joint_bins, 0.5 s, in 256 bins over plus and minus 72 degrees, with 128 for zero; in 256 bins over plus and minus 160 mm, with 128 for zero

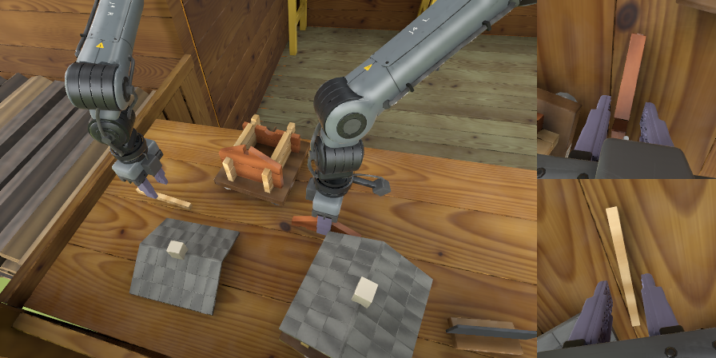R joints 82 18 -112 41 -67 13 26, 633 -266 61, 0 0 -100, -100 -2 0, 34. L joints 89 16 -125 72 -53 5 62, 572 145 42, 9 1 -100, -99 -4 -9, 36. Torso joints 500. Camera 883 196 621, -52 -30 -80, -39 92 -9

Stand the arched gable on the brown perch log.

128 128 128 128 128 128 128 92 128 128 128 128 128 128 128 0 128
